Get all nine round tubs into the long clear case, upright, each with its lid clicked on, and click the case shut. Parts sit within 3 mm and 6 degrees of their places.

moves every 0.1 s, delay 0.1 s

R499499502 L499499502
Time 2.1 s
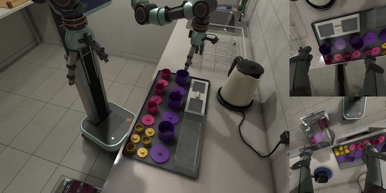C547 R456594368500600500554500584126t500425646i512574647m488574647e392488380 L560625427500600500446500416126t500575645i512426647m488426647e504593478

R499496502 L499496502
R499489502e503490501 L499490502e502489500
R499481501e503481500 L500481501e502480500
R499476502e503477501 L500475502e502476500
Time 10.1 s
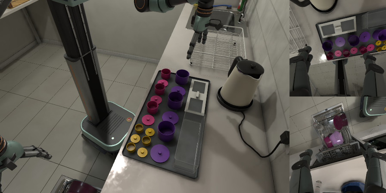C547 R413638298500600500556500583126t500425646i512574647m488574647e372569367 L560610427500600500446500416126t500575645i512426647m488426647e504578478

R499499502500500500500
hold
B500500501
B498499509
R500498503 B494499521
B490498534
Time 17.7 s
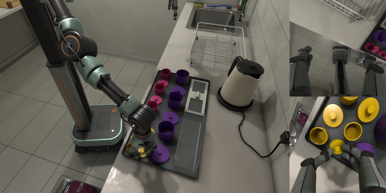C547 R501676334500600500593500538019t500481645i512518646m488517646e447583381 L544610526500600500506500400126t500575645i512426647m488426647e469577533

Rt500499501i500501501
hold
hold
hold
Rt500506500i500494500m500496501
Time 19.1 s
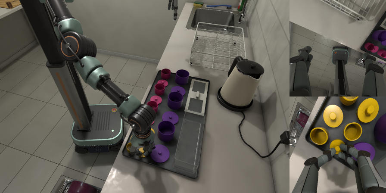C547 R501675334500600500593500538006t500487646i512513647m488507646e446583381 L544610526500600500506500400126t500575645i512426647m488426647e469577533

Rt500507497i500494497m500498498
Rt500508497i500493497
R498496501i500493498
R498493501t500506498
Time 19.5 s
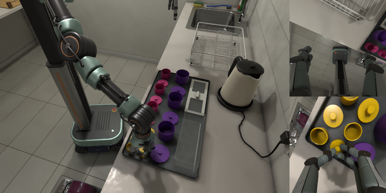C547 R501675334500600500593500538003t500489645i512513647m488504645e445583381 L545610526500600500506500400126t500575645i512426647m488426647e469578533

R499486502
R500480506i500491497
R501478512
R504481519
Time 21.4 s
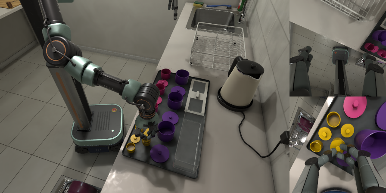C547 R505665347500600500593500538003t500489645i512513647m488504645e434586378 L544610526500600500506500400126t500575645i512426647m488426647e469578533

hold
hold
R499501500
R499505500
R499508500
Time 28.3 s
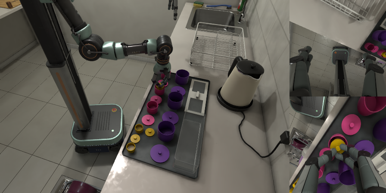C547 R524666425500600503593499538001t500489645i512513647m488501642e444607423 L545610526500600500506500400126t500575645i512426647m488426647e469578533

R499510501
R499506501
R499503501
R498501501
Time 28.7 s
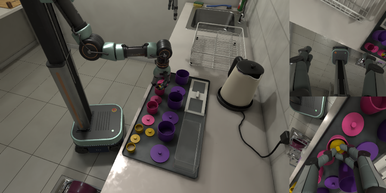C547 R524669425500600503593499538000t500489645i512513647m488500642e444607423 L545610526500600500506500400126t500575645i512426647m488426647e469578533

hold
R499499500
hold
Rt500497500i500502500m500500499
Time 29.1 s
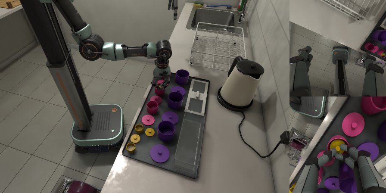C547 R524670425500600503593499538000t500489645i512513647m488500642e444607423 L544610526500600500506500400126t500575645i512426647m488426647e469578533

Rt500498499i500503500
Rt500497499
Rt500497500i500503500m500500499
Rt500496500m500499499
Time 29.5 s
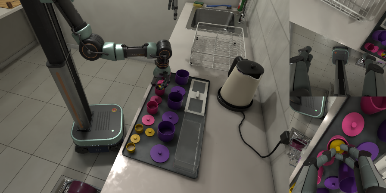C547 R524669425500600503593499538003t500487644i512514647m488500641e444607423 L544610526500600500506500400126t500575645i512426647m488426647e469577533

Rt500495501i500503501
hold
hold
hold
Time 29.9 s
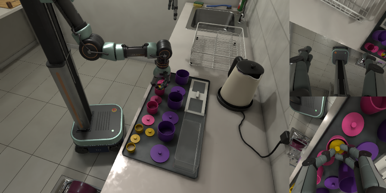C547 R524669425500600503593499538004t500486644i512513646m488500640e444607423 L545610526500600500506500400126t500575645i512426647m488426647e469577533

hold
R498497501
R498493501
R499488500t500502501i500500501
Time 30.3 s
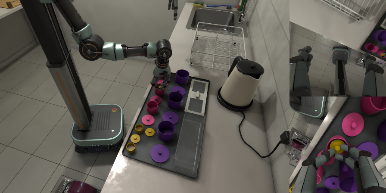C547 R524668425500600503593499538007t500483645i512516647m488500640e444607423 L545610526500600500506500400126t500575645i512426647m488426647e469578533

R499485500t500502501i500499500
R499487501i500499500
R499493501i500501499
R499497501t500499500
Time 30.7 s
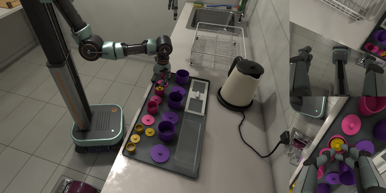C547 R524664425500600503593499538005t500485646i512515647m488500640e444607422 L544610526500600500506500400126t500575645i512426647m488426647e469578533

hold
Ri500499500m500510505
R498499498499499500500t500496500i500502500m500518506
R497498494497498500500
R496498485497497500500
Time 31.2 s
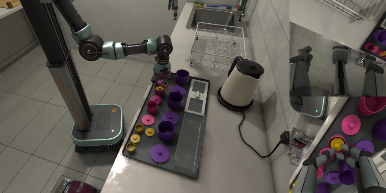C547 R524664425500600502592499539013t500483646i512516647m488510645e443607422 L545610526500600500506500400126t500575645i512426647m488426647e469578533

R494498477498494500500m500505501
R492497468500490500500
R490497461500486500500
R491497460500484499500
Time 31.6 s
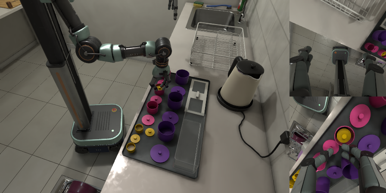C547 R521663413500600500587500549020t500481646i512518647m488517646e441605412 L545610526500600500506500400126t500575645i512426647m488426647e469578533

R491497462500484500500
R491497464500483500500
R491498466500483500500
R491498466500483500500
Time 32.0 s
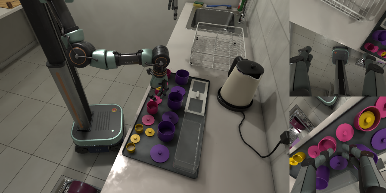C547 R518662396500600500571500570020t500481646i512518647m488517646e437601399 L544610525500600500506500400126t500575645i512426647m488426647e469578533

R492497466500484500500
R492497464500484500500
R490498463500483500500
R490498462500484499500
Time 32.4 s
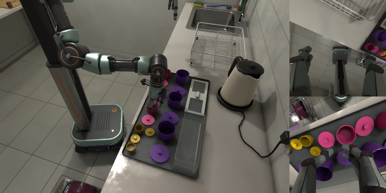C547 R514662380500600500552500586020t500481646i512518647m488517646e435595389 L545610526500600500506500400126t500575645i512426647m488426647e469577533

R491498463499486499500
R492498468499489500500
R493498475500492500500
R495498482500495500500
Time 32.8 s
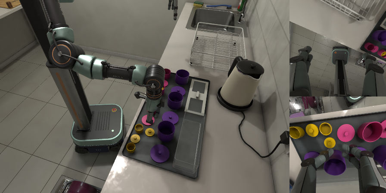C547 R511662364500600500534500594020t500481646i512518647m488517646e434590382 L544610525500600500506500400126t500575645i512426647m488426647e469578533

R497498490
R498498496500499500500
hold
hold
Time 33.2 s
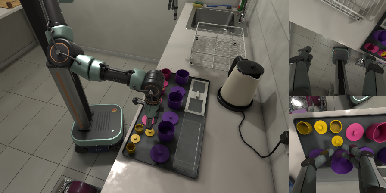C547 R510662360500600501530499595020t500481646i512518647m488517646e434589381 L545610526500600500506500400126t500575645i512426647m488426647e469578534

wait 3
R498498502
hold
hold
R499503501
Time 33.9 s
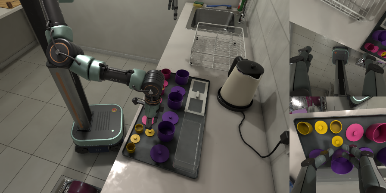C547 R510662360500600500530500595020t500481646i512518647m488517646e434589381 L545610526500600500506500400126t500575645i512426647m488426647e469578533

R499509501
R499517501
R499522501
R498522501
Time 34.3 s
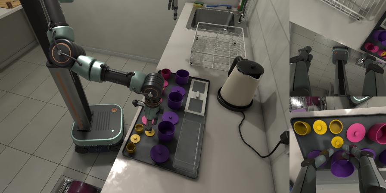C547 R510668360500600501530500595020t500481646i512518647m488517646e437591384 L544610526500600500506500400126t500575645i512426647m488426647e469578533

R499517501
R499512501
R499506501
hold
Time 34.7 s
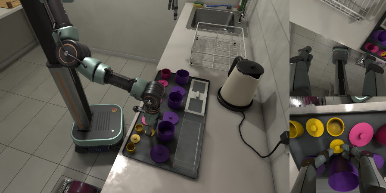C547 R510675360500600501530499595020t500481646i512518647m488517646e439592387 L545610526500600500506500400126t500575645i512426647m488426647e469578533

R498499501
R498499501
hold
Rt500505500i500496500m500496500
Ri500495500
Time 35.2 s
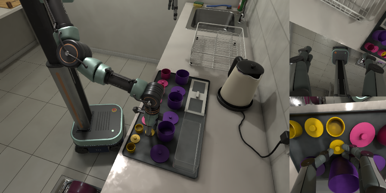C547 R510675360500600500530500595019t500481646i512517647m488517646e439592387 L544610526500600500506500400126t500575645i512426647m488426647e469578533

Rt500505500i500495500m500495500
Rt500505500i500495500m500495500
Rt500505500i500495500m500495500
Rt500505500i500499500m500495500
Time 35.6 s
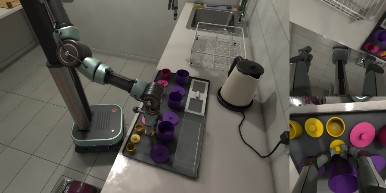C547 R510675360500600500530500595008t500487646i512513647m488511647e439592387 L544610526500600500506500400126t500575645i512426647m488426647e469577533

Rt500500499m500495500
Rt500500499m500495500
Rt500503499i500497499m500499500
Rt500507499i500495499m500499499
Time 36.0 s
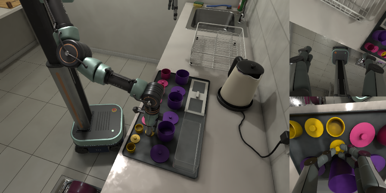C547 R510675360500600500530500595006t500487646i512513647m488506647e439592387 L545610526500600500506500400126t500575645i512426647m488426647e469577533

Rt500510497i500493498m500497498
hold
Ri500492497
R499495501t500507497
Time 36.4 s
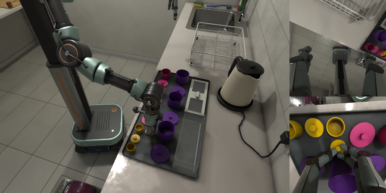C547 R510675360500600500530500595002t500490646i512513647m488504645e439592387 L544610526500600500506500400126t500575645i512426647m488426647e469577533

R498491501
R496483501
R492478502499500499500
R484480505
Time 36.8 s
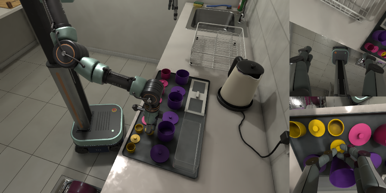C547 R509669360500600500530500595002t500490646i512513647m488504645e434591384 L545610526500600500506500400126t500575645i512426647m488426647e469578533

R478484507
R477490507
R479495506
R485498505
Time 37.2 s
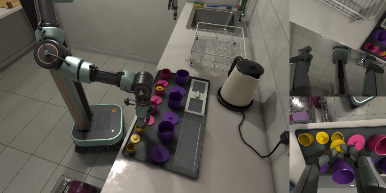C547 R500665363500600499530500595002t500490646i512513647m488504645e423588377 L544610525500600500506500400126t500575645i512426647m488426647e469577533

R491499504
R495499503
hold
hold
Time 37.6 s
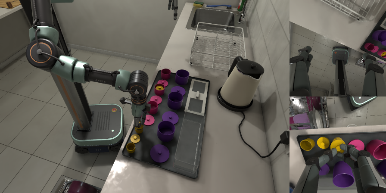C547 R497665364500600500530500595002t500490646i512513647m488504645e420587375 L545610526500600500507500400126t500575645i512426647m488426647e470577534

hold
R499503500
R500508499
R500511500
R499511500
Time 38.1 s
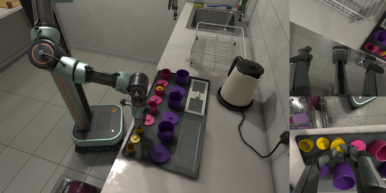C547 R498669363500600500530500595002t500490646i512513647m488504645e422589377 L544610526500600500506500400126t500575645i512426647m488426647e470577534

R499512501
R499511501
R498512501
R498514501
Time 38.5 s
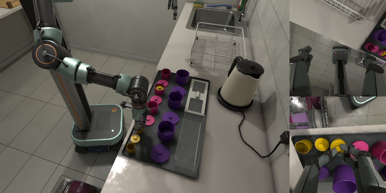C547 R498671363501600499530500595002t500490645i512513646m488504645e423590379 L544610526500600500506500400126t500575645i512426647m488426647e470577533

R498514501
hold
R498508501
R498504501
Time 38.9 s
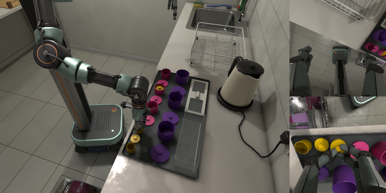C547 R498671363500600499530501595002t500490645i512513646m488504645e423590380 L544610526500600500506500400126t500575645i512426647m488426647e470577534

R498500501
R498498501
R498498501
hold
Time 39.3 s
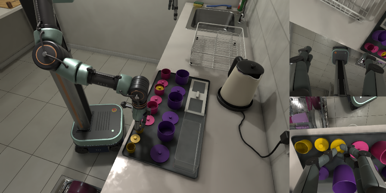C547 R498671363500600500530500595002t500490645i512513647m488504645e422590379 L545610525500600500507500400126t500575645i512426647m488426647e470577533

hold
hold
R499494502
R500489503
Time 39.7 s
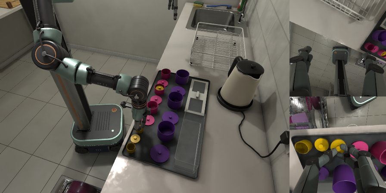C547 R498670363500600500530500595002t500490645i512514647m488504645e422589378 L545610526500600500506500400126t500575645i512426647m488426647e470577533

R501485506
R503483512
R505483518
R508484523
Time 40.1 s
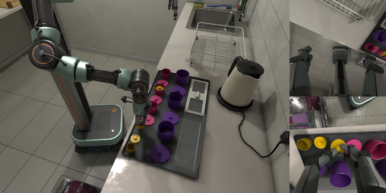C547 R499664368500600500530500595001t500490645i512514647m488504645e421588377 L544610525500600500506500400126t500575645i512426647m488426647e470577534

R511485531
R513486538
R515489542
R517490547
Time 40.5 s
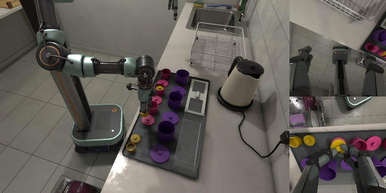C547 R506658383500600500530500595001t500490645i512514647m488504645e425594384 L545610526500600500506500400126t500575645i512426647m488426647e470577534

R517492548
R518494550
R518496551
R518497550
